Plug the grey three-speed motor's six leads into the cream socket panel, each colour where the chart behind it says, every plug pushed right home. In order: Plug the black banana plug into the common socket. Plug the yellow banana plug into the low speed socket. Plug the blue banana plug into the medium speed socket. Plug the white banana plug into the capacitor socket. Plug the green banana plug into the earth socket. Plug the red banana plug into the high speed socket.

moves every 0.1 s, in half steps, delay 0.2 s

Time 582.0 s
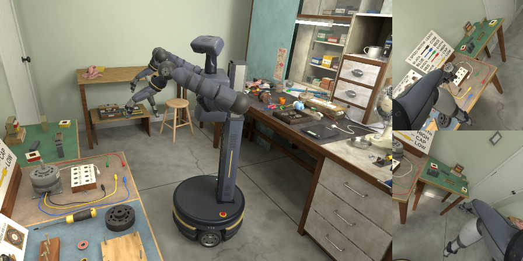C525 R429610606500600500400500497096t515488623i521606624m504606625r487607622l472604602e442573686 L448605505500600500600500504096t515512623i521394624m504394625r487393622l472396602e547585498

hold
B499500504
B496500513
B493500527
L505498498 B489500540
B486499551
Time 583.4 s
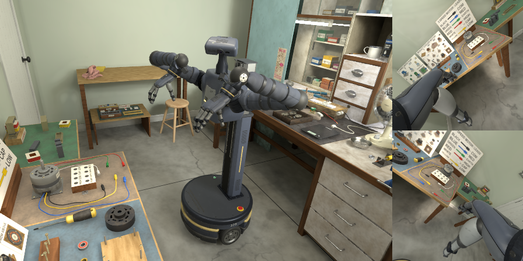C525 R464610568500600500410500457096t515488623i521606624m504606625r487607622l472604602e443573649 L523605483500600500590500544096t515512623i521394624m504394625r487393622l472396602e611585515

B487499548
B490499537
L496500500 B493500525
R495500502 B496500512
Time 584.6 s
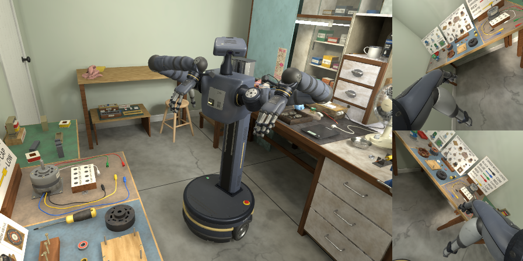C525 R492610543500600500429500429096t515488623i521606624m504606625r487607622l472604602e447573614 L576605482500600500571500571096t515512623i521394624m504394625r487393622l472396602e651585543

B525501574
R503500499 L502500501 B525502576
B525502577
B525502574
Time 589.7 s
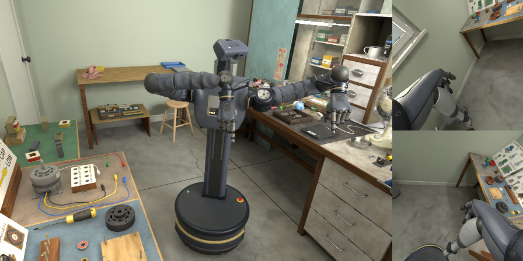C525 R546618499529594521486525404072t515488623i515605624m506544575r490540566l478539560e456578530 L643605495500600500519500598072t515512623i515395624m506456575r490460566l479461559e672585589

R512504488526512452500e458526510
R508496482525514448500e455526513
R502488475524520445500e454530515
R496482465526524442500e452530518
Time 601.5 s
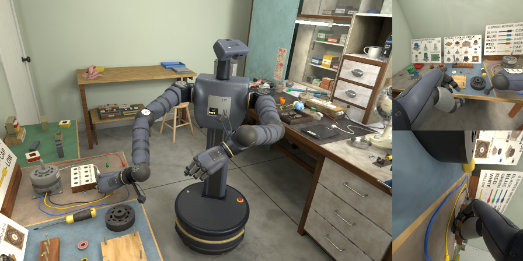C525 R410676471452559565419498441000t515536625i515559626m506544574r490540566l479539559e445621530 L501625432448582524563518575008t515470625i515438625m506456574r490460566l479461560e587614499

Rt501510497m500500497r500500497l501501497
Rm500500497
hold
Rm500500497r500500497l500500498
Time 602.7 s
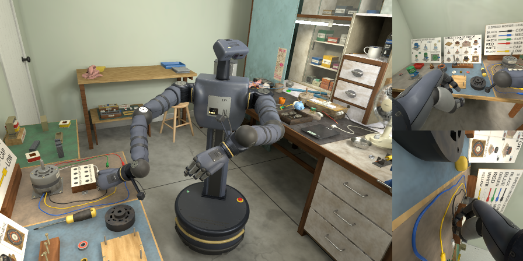C525 R410672471453562563419498442000t513538624i521557626m506545564r490541557l478541552e442618531 L501625432448582525563518575008t515470625i515438625m506456574r490460566l479461560e587614499

R485462504479506493500i500489496m500500499r500501499
R479472508474508490500r500502499
R474480510470508489500
R469482510468510488500
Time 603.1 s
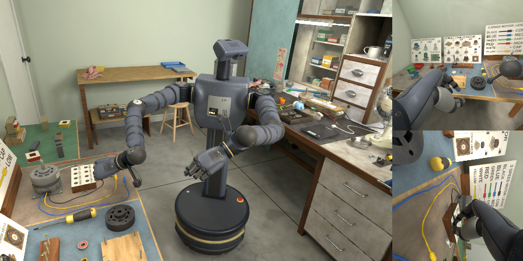C525 R408663471458573554416493445000t515536625i516558626m506545563r490542556l478542551e434611535 L501625432448582525563518575008t515470625i515438625m506456574r490460566l479461560e587614499

R469484510466510487500
R468486512466508487500
R468486512468508488500
R468484512468510488500
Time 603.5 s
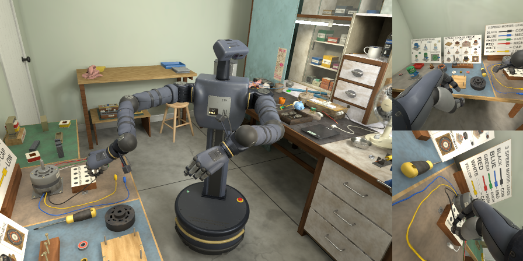C525 R402660473469588536412488454000t515536625i516558626m506545562r490543556l478542551e424609544 L501625432448582525563518575008t515470625i515438625m506456574r490460566l479461560e587614499

R471486511466510487500
R471488511465508489500e464496552
R468488512467508490500
R467488514468510488500
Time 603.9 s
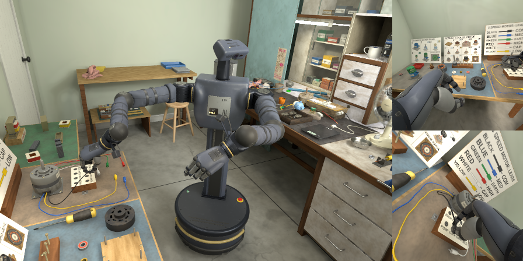C525 R395657474480597514408486463000t515536625i516558626m506545562r490543556l478542551e415609555 L501625432448582525563518575008t515470625i515438625m506456574r490460566l479461560e587614499

R467490514468510488500
R468490512466508487500
R468492512466508487500
R468492512465508489500
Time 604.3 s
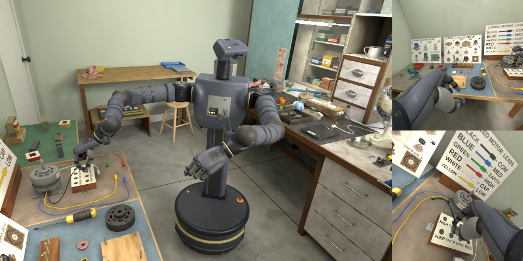C525 R388655476488599491405486473000t515536625i516558626m506545562r490543556l478542551e408609567 L501625432448582525563518575008t515470625i515438625m506456574r490460566l479461560e587614499

R468492512465508489500
R471494511468508488500
R476500509470508489500
R483510510472508490500
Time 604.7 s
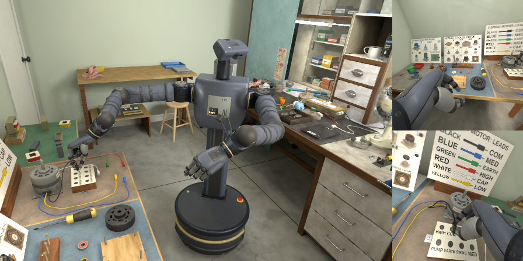C525 R382653478496594466402490483000t515536625i516558626m506545562r490543556l478542551e403611579 L501625432448582525563518575008t515470625i515438625m506456574r490460566l479461560e587614499

R490518507474508490500
R496524505477506492500t501513496
R498522504485504495500
R501516503491502496500
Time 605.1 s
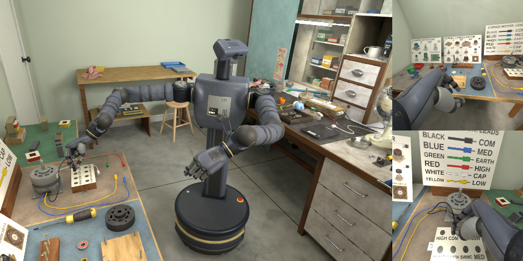C525 R378655479500585447401494490000t515536625i516558626m506545562r490543556l478542551e402612587 L501625432448582524563518575008t515470625i515438625m506456574r490460566l479461560e587614499

hold
hold
hold
R501502498
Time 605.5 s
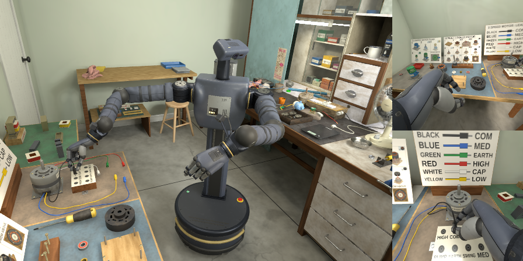C525 R379658479502582442400496492000t515536625i516558626m506545562r490543556l478542551e401614590 L501625432448582524563518575008t515470625i515438625m506456574r490460566l479461560e587614499

R501506498499500502500
R500510500
R500512500
R498512499
R500512500
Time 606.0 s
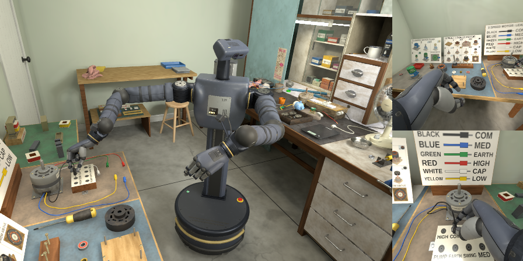C525 R379660479501581442400496492000t515536625i516558626m506545562r490543556l478542551e401614589 L501625432448582524563518575008t515470625i515438625m506456574r490460566l479461560e587614499

R500510500
R500508500
Rt502515495i502487496
Rt502517494i502485495
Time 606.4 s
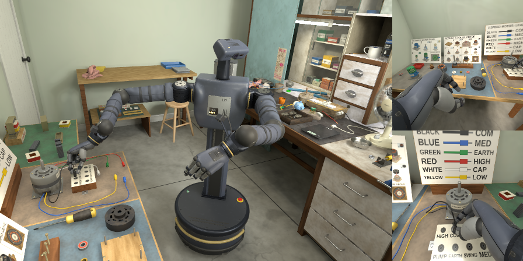C525 R378661479501581442400496492000t515536625i516558626m506545562r490543556l478542551e401615589 L501625432448582524563518575008t515470625i515438625m506456574r490460566l479461560e587614499

Rt502519493i503483494
Rt503520492i504480492
Rt503525489i505475489
R502508501500500504500t504533484i505467483m500500501
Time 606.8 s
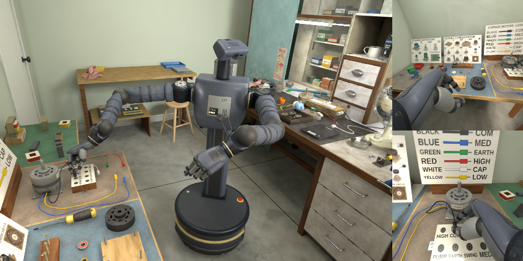C525 R378662479501581442400496492000t515537625i516558626m506545562r490543556l478542551e401615589 L501625432448582524563518575008t515470625i515438625m506456574r490460566l479461560e587614499

R502512501499500508500t505533483i505466481
R501514503499500506500t505533483
R499512502502500505500
R500510500502500505500m500500499
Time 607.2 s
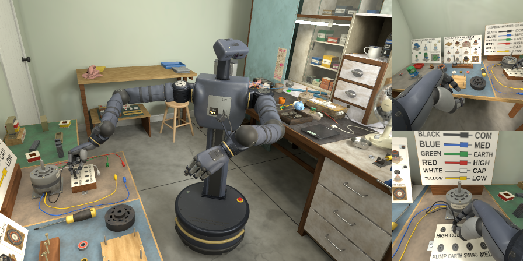C525 R379663479498581441401492492000t515538624i516558626m506545563r490543556l478542551e401615589 L502625432448582524563518575008t515470625i515438625m506456574r490460566l479461560e587614499

R502512501499500506500i507466482
R502514501500500509500e501500494
R500518500501500512500e501498494
R500522500501500512500
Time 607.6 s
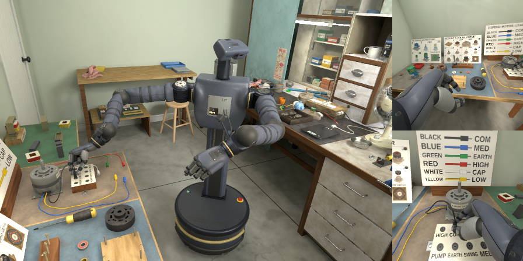C525 R379663479494580440401487492000t515538624i516558626m506545562r490543556l478542551e401616589 L502625432448582524563518575008t515470625i515438625m506456574r490460566l479461560e587614499

R500526500501500512500
R500530500502500510500
R503532499501500507500t500532484
R501528498502500505500
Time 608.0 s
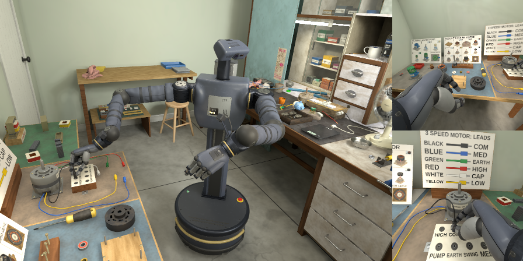C525 R379664479487579440403478492000t519539624i516559626m506545562r490543556l478542551e402616588 L502625432448582524563518575008t515470625i515438625m506456574r490460566l479461560e587614499

hold
hold
R498512499503500499500t498524489i505472487
R500504500500500500500t499508497i502490497
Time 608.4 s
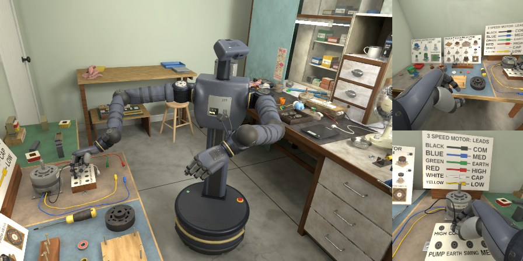C525 R379665479484578439404474492000t519539624i516559626m506545562r490543556l478542551e402616588 L502625432448582524563518575008t515470625i515438625m506456574r490460566l479461560e587614499

R500502500t500499500i500501500
Rt500498500i499502500
Rt500497500i499503500
R500502500t500497500i499503500
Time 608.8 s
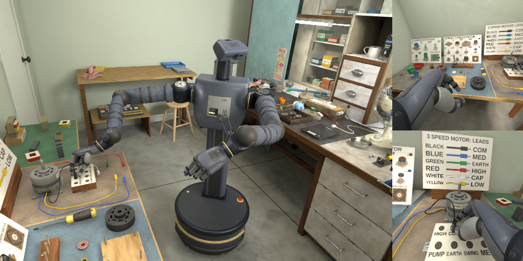C525 R379665479484578439404474493001t519537624i516561627m506545562r490543556l478542551e402616588 L501625432448582524563518575008t515470625i515438625m506456574r490460566l479461560e587614499

R500496504503500499500t498494500i500504499m500499505r500498503l501498503
R502486510506498501500t497495500i500502499m500499504r500499503l500499503
R506474516510498502500i500500499m500499508r500498506l501498505
R511468520514500502500t498499500m500500505r500499503l500499503
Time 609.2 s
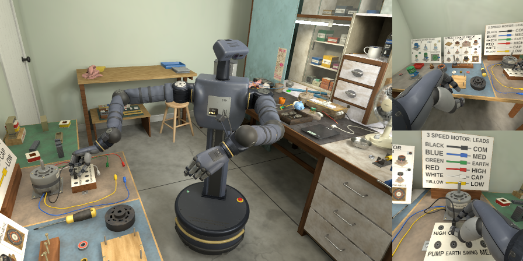C525 R379665480484579440404474492007t518533624i515564626m506544565r490542557l478541553e402616589 L501625432448582525563518575008t515470625i515438625m506456574r490460566l479461560e587614499

R516472518521498503500m500501504r500500502
R523480512527498503500t499500500m500500502r500500502l500500502
R532490506531498503500m500500502
R537496501535498505500m500500502r500500502
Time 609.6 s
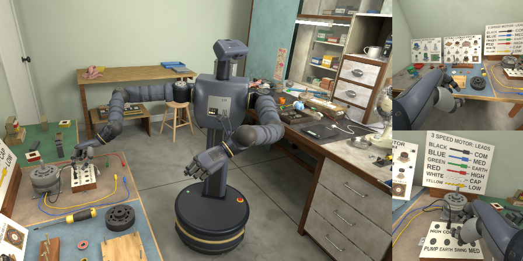C525 R382659484483585451404474487009t516531624i515564625m506544571r490541561l478540556e401614591 L501625432448582524563518575008t515470625i515438625m506456574r490460566l479461560e587614499

R538498499537498506500m500500502r500500502l500500502
R538500499537498506500r500500502
R539500500535496505500
R539500502535496505500m500500501r500499501e514490454
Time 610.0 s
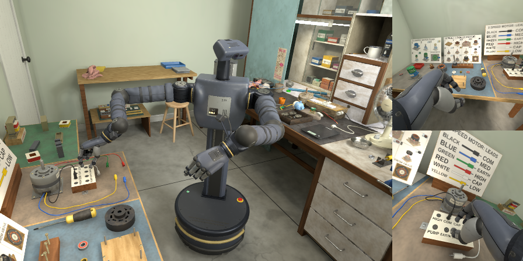C525 R390658486480595475406475479008t515531624i515564625m506544573r490541564l478540559e402613583 L501625432448582524563518575008t515470625i515438625m506456574r490460566l479461560e587614499

R539500502537498506500r500499501e517484446
R539502500537498506500e522490446
R538502499535498505500
R538506499536498503500
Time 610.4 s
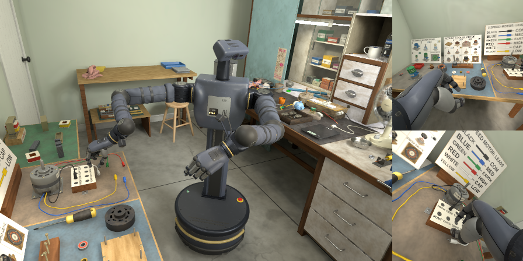C525 R398659487477597501407478470008t515531624i515564625m507544574r490540566l478540559e406611572 L501625432448582524563518575008t515470625i515438625m506456574r490460566l479461560e587615499

R539508502538498504500
R538504499535498505500l501499500
R538506499535498505500
R539508502535496505500e534492449
